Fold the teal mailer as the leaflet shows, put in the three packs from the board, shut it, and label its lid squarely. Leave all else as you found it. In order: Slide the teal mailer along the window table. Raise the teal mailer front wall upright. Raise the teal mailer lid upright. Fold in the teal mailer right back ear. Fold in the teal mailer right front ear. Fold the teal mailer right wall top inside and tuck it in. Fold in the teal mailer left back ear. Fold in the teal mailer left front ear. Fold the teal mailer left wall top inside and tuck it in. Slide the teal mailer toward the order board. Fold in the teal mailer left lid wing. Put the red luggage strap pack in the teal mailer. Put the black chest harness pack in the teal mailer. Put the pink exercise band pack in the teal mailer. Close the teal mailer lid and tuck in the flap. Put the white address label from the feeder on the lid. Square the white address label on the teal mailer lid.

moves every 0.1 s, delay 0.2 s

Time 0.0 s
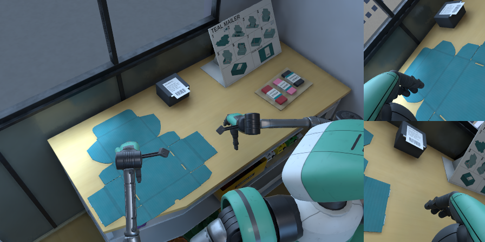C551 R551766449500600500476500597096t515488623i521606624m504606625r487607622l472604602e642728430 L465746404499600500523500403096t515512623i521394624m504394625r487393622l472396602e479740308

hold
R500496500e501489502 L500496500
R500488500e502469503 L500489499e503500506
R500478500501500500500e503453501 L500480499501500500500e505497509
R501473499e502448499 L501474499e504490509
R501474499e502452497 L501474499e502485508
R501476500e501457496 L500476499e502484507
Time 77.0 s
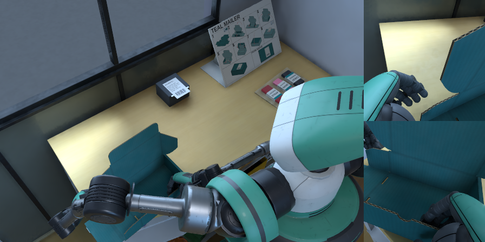C551 R496788394468589467434504575012t515534624i521560626m504562625r487560622l473561609e603744432 L431785386560576526554486417062t515491624i521415625m504415625r487414622l472412609e461679340

R500502500i500503500m500495500r500501500l500495500
R501502500m500495500l500496500
R501502500t501505499i500496499m500499499l500497500
R500502500t502518494i500489497m500497498r500498499l500498500
R500502500t504529487i499484493m500494496r501496498
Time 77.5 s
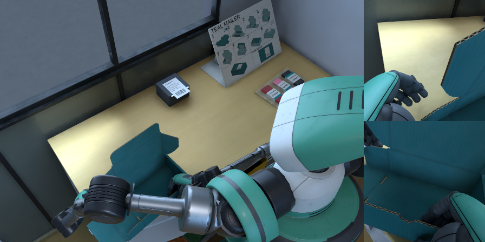C551 R496791394468589467434504575007t515535625i521559626m504554626r487559622l473555609e603745432 L433786388559576526554486417062t515491624i521415625m504415625r487414622l472412609e461679340

R500503500t503528487i499486494m501493496l500498499 L500500500
R500503501500500500500t503528486i499486494m501491496l501497499
Ri499486494
Rm500492496 L500500500
hold
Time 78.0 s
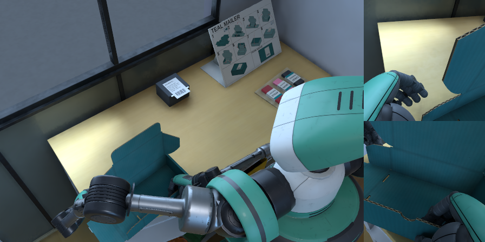C551 R496792394468589467434504575000t516541623i521553624m504553624r488555620l473553609e603745431 L433786387559576526554486417062t515491624i521415625m504415625r487414622l472412609e461679340

hold
R501504500 L504500496
R502506499 L509500490501500500500
R503507499e500500501 L515500482502500500500
R503508498 L521499478502500501500
L528500479502499502500
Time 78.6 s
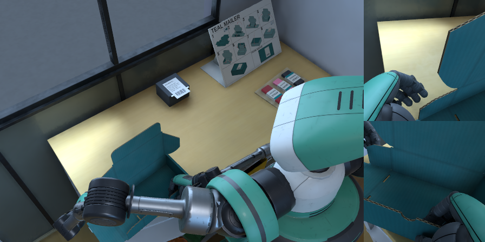C551 R495792394467589467433503574000t515541623i519553624m504553624r488555620l472553609e604745431 L435786385559576527554487417062t515491624i521415625m504415625r487414622l472412609e461678338

L533500484503499504500
L534501492503499506500
L532501500503497508500i500502500e506493473
L528502506505494510500i500503500e507500468
L525503510506491512500e508509463
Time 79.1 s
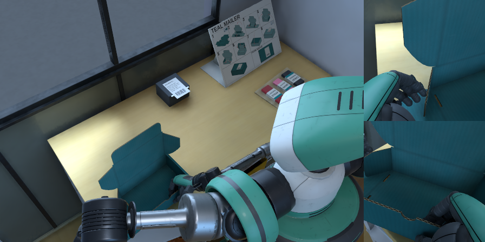C551 R496792393467589468433503574000t515541623i519553624m504554624r488555620l473553609e603745432 L450786378553579532557495418063t515492624i521413625m504415625r487414622l472412609e463672324

L522504513506489513500e507516467
L519504515506489513500
L516505517506488514500
L512506519505488514500i501501500
Rt502526487i501485493r500499500l500497499 L509506519504487514500
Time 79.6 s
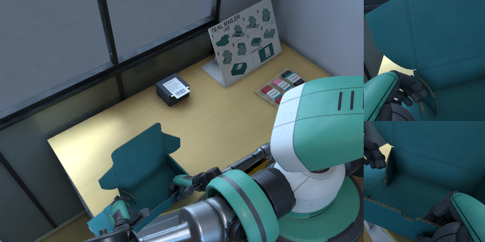C551 R496792393467589468433503574000t515541623i519553624m504554624r488555620l473553609e603744432 L461787384531583546568515428062t515492624i521415625m504415625r488414622l472412609e466677308

L506505519504487514500i501500500
L504505519503488514500i500499500
Ri497487494r500498499 L502505517503489512500
L501500510502493507500i500498500
L500493501500499502500
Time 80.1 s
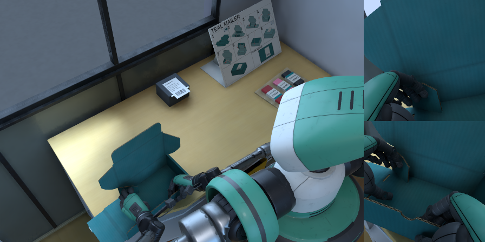C551 R496792394468589468433503574000t516541623i524553624m504553624r488555620l473552609e603744432 L465789395499582557576538447061t515492624i521416625m504414625r487414622l472412609e469697300

L500482491499505496500i500498500
L501475482498509491500i500498500
Ri499486493 L500472477496512489500i500498500
L498474474495514488500
L495479471494515488500
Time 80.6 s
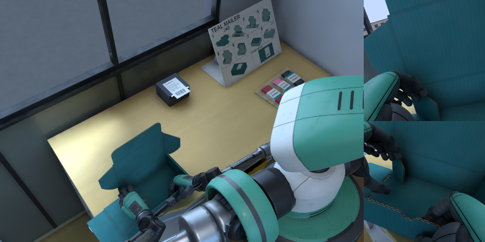C551 R496792393468589468433503574000t516541623i521553624m504553624r488554620l473553609e603744432 L465784393499582557576538447062t515492624i521415625m504415625r488414622l472412609e467689303

L492484469493515489500i500501500
L490488468492515489500
L490489469492515489500
L491490469491515490500
L492491469491515490500e502483533
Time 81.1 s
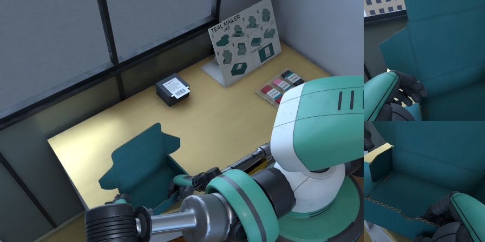C551 R496792393468589468433503574000t516541623i523553624m504553624r488554620l473553609e603744432 L463773376531585542563515424062t515492624i521415625m504415625r488414622l472412609e470659314

L495492469492514490500
L499495469493513490500
Rt501525488l501497499 L508502468495510493500
L518511467497506496500
L523521470499503498500
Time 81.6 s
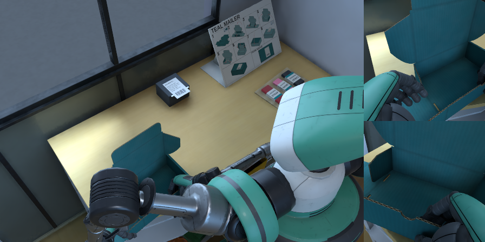C551 R496792394468589468433503574000t516541623i523553624m504553624r488554620l473553609e603744432 L462770358553583520543494410062t515492624i521415625m504414625r488414622l472412609e471652328

L522526476e491521488
L513519486e494515493
L505508496e498506497
L500501500499500500500
hold
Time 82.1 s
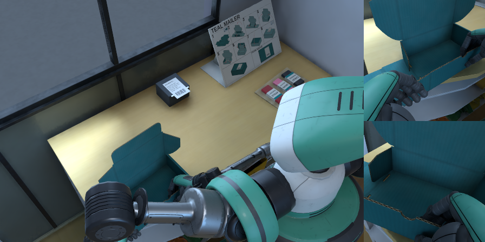C551 R496792393468589468433503574000t516541623i523553624m504553624r488554620l473553609e603744432 L471779347556581517540492409062t515492624i521415625m504414625r488414622l472412609e468659324

hold
L494513502
L488523504
L481521510
L475509517
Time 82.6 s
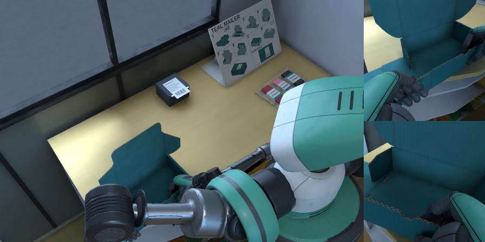C551 R496792393468589468433503574000t516541623i523553624m504553624r488554620l473553609e603745432 L470782347556581516539491409062t515492624i521415625m504414625r488414622l473412609e467660323

L476502526
L482499532
L492498535499498501500
L502498536498496502500m501499500e500495509
Rt500525488i497485493r500497499 L513498534498494503500i500499500
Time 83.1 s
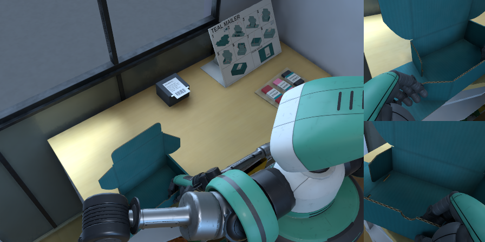C551 R496792393468589468433503574000t516541623i523553624m504553624r488554620l473553609e603745432 L460786359556581516540491409062t515492624i521415625m504415625r488414622l472412609e464667322

L521499530497493503500i500498500
L528499522497492503500i500497500
L532499515496491503500m499500500
L533500506496492503500e508502467
L532500500497493503500e508505470
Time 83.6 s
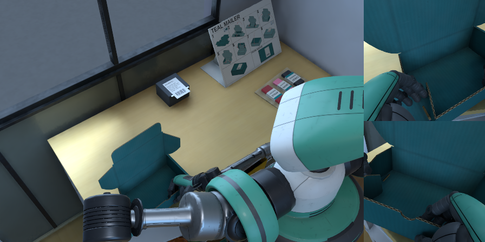C551 R496792394468589468433503574000t516541623i524553624m504553624r488554620l473552609e603744432 L469785373550585518550489414062t515492624i521415625m505414625r488414622l472412609e466664321

L523497498498496501500e506500483
Ri495484492r501497499 L510491499
L492482501500502500500i501501500e505479509
L478474501502504499500e507468522
L468471495503506498500i501502500e507466536
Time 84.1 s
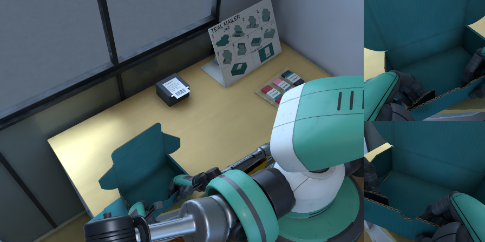C551 R496792394468589468433503574000t516541623i525553624m504553624r488554620l473552609e603744432 L480783374546587518557486419063t515492624i521413625m504414625r488414622l473412609e469663310

L462474488504507497500i500502500e505474540
L458479482504506496500
R501506499 L456486478505504495500t500499500m500501500r500501500
R502505499498501501500t500525488i495483491r500497498l501497499 L456493478507500493500
R502504499 L457499481509496491500l500501500
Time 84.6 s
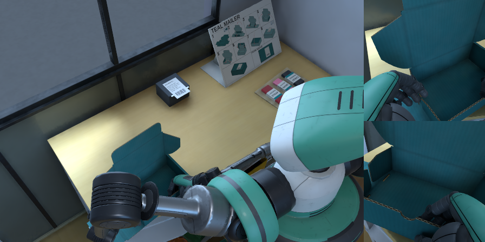C551 R496792394468589468433503574000t516541623i525552624m504553624r489554620l473552609e603744432 L462770369551584519549489413062t515492624i522415625m504414625r488414622l473412609e472650325

R502503500497500502500 L459504484510492490500e485534488
R503502500496500502500i501487494 L460506486511490489500t500499500i500501500m500501500
R503500501496501502500 L460507487511489489500
R502499501496501502500 L461508487511489489500
R502499501496501503500i500486494l501497499 L466509489509490491500
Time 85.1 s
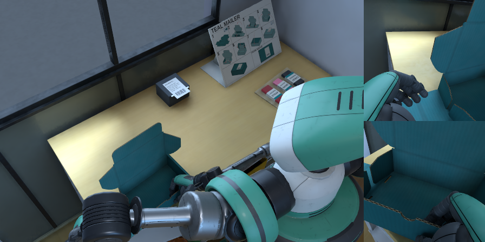C551 R496792393466588466433503574000t515541623i518553624m504553624r488554619l473552609e605745432 L442770361560571535555494417061t515491624i521415625m504415625r488415622l473413609e466664322

R502498501496501504500 L474512491508492492500
R503497501496501504500i499485493 L480513493506494493500e510549466
R503497501495501504500 L488514494504496496500e519551457
R503497501495501504500 L492515495502496499500e523550462
R502497501495500504500i497484492 L494515495500497500500e520539478
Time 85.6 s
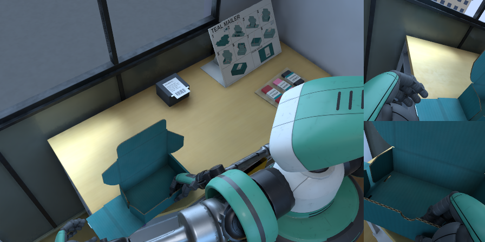C551 R497790394462585463433503574000t515541623i522553624m504553624r488554619l473552609e608746433 L426775357565553554566496425060t515491624i521416625m504416625r488415622l473413609e465689307

R502498501496500504500 L496517495499498500500
R502498502496501504500 L497517501500499500500
R502497502496501504500i503488495r500498499 L499518501
R502496502496500504500 L500518500
R501497502497500503500 L501513499500500500500
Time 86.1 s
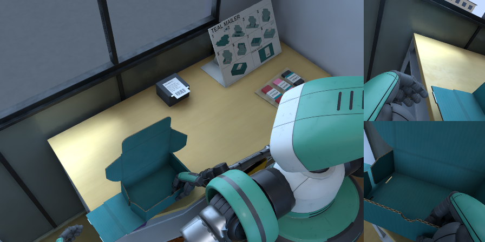C551 R498788394456579458433503574000t514541623i517553624m504553624r488553619l472552609e612746434 L423783356563551558569497428060t515491624i521416625m504416625r488415622l473413609e473709297

Ri501486494l501497499
R500500500
hold
hold
Ri499485493l501498499
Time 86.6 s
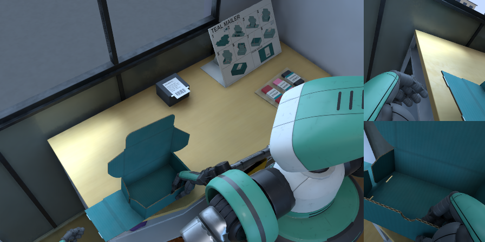C551 R498787395454577456433503574000t514541623i520553624m504553624r488553619l472551609e614746434 L423788356563551558569497428060t515491624i521416625m504416625r488415622l473413609e475715299

R501500500
hold
hold
L503500504
L507500509500501500500
R501500499t503524489i501486494 L514501517500502500500
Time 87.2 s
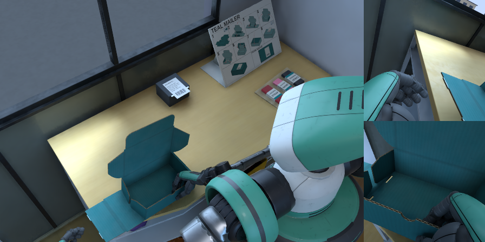C551 R498787395454577455433503574000t514541623i518553624m504553624r488553619l472552609e614747434 L423788356563551558569497428060t515491624i521416625m504416625r488415622l473413609e475715299

L519501523500502500500
L523501525499502500500
R500500500500500499500 L525500526499502500500
R499502499502500498500 L527499525e499486494
R498503498503501497500 L527498524499500499500
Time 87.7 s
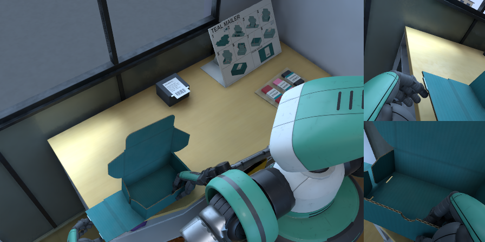C551 R498787394454577456433503574000t514541623i518553624m504553624r488553619l472552609e614747434 L432788366565552556567496426060t515491624i521416625m504416625r488415622l473413609e474711297

R497506497504501494500 L525496521497500498500
R496509496506500492500 L522493519495500496500e494479501
R496511497506500492500 L518492517492499493500e497483499
R496511497505500493500 L514491514490499490500t502500500e500489497
R497509498504500495500i502486493m501493497r500499500l499499500 L511491511488499489500t503501500
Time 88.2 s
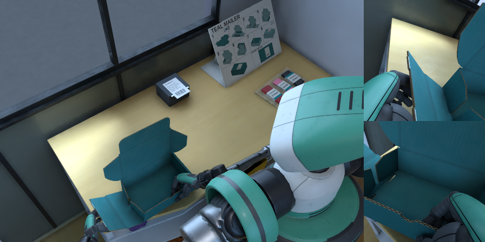C551 R497790394462584462433503574000t514540623i518553624m504553624r488553619l472551608e609746433 L445786376567552553567489426059t513490624i521416625m504416625r488415622l473413609e472701296

R499508498503500496500 L507492508488498490500t504501500
R500508499 L505494506490498492500t505501501
R499508498500500498500 L502495504493499494500
hold
Rt500525488i497485493m500494497l501501500 Lt503501500
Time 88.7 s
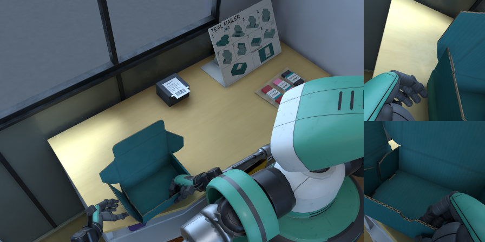C551 R496792394467589467434503575000t516540623i523552624m504552624r488553619l472550608e604745431 L450782381574550545565465432059t514490624i521416625m504416625r488415622l473413609e472697295

hold
hold
Rt500527487i493485492m500494497r500501501
hold
hold
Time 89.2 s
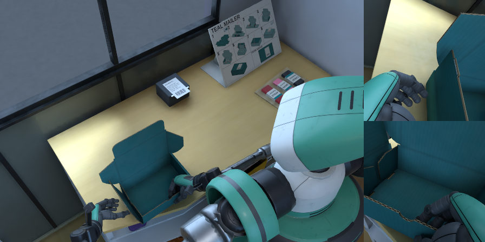C551 R496792394468589468434503575000t517539624i527551624m504552624r488552619l473551608e604745431 L450781381575549544564463433060t516491625i521416625m504416625r488415622l473413609e472697295

R497507499 L497500499500499500500 B498498498
R494507499i499485494m501493497r500499500e494498499 L494500498t501500500 B496496496
R491507498500499500500 L491500497500499500500 B494495494
R489507498500498499500 L489500497500498500500 B492494493
R486506498500498499500t503525488i503487494r500498499 L486500496t500500499 B491492492
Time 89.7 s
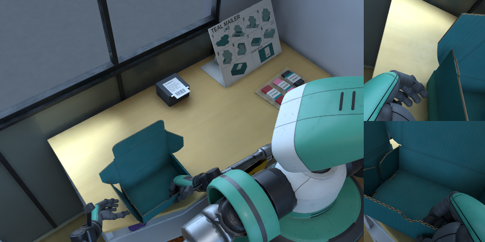C551 R496792393467589467434503575000t515540623i517553624m504553624r488553620l473551608e604745431 L450781381575549544564463433060t516491625i521416625m504416625r488415622l473413609e473697295

R484507498500498499500 L485500495500498500500 B490490491
R483507497500498500500 L484500495500498500500 B489490489
R482506497500498500500t502525488i501485493 L484500495500498500500 B488490489
R482506497500498499500 L483500494500497500500t500500501 B488490489
R483506498500498499500 L483500494 B488490490
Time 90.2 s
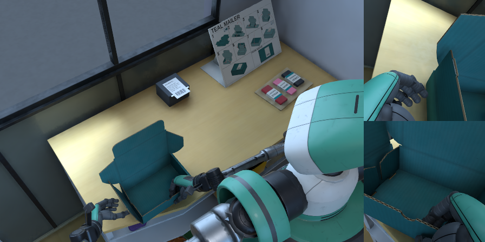C551 R496792393467589467433503575000t515541623i519553624m504553624r488553620l473551608e606743426 L450781381575549544564463433060t515491624i521416625m504416625r488415622l473413609e476696299

R484506498 L484500495500498500500 B489491490
R486506498499499500500e486495494 L486501496500498500500 B490491491
R488506498499499499500 L488501496 B492492492
R490506498500499499500 L491501498500499500500 B493494493
R493506499 L493500499500499500500 B495496495
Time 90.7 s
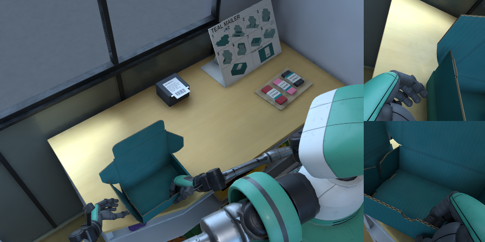C551 R496792393467589467434503575000t515541623i518553624m504553624r488553620l473551608e609741420 L450781380575549544564463433059t515490625i521416625m504416625r488415622l473413609e479695305

hold
R499506500t501525489 L498501499
Lt502500500
hold
hold
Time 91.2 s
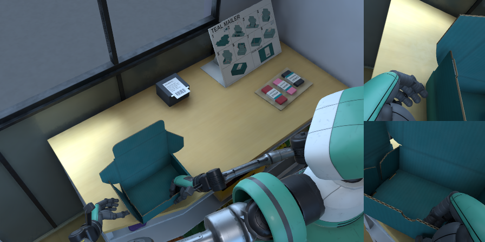C551 R496792393468589468434503575000t515541623i518553624m504553624r488553620l473551608e609739417 L450781380575549544564463433059t515490625i521416625m504416625r488415622l473413609e480694308

R499500500500500500500 L500500501498499498500t501500500
R499501500 L500499504496497497500
R499503501 L501497507493494494500
L502495509492493492500
R501504501 L504497510493494492500t502501500
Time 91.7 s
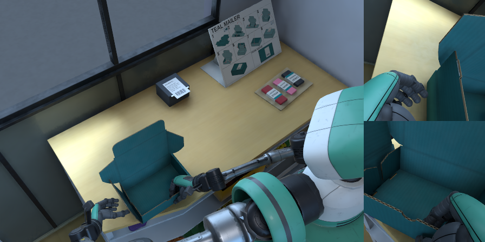C551 R496792393468589468434503575000t515541623i518553624m504553624r488553620l473551608e609740417 L450781381575549544564460435059t515490624i521416625m504416625r488415622l473413609e480694308

L503499508495496494500e497495506
L500498503496496497500e499499501
R500505501t500525488m501493497e500500498 L497496500496496498500e497485507
Re499502500 L499497500496496497500e495481512
L497496502495495497500
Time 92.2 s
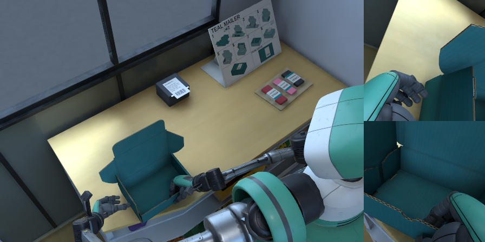C551 R496792393467589468434503575000t515541623i518553624m504553624r488552620l473551608e609739417 L451780385576545547565446447060t516491624i521416625m504416625r488415622l473413609e480693307

R500506501 L498495504494491497500
L503497507493488497500
R501506501 L506498507493485498500t500499500e499464519
L507499506494483501500t500500499e501468514
L507501506495484505500t501500500e504474504
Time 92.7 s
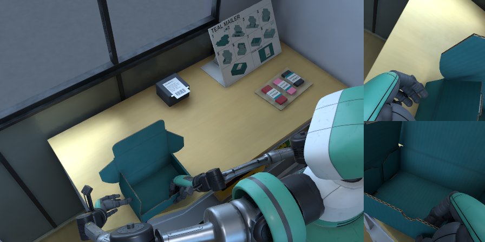C551 R496792393467589468434503575000t515541623i518553624m505553624r488552620l473551608e609739417 L452778387572545553568438461060t515491624i521416625m504416625r488415622l473413609e478683313

L508502506495485508500t501499500r500501500l500501500e504482499
L509504506494487511500e505488492
L509506505493489513500t501497501i500502500m500502500r500502500e505499484
L507508505492491515500t501494500i499503500r500502500l500502500e504511478
Rt500524488i502483492 L506509506491492515500t501486500i499506500m500503500r500504500l500504500e503521476
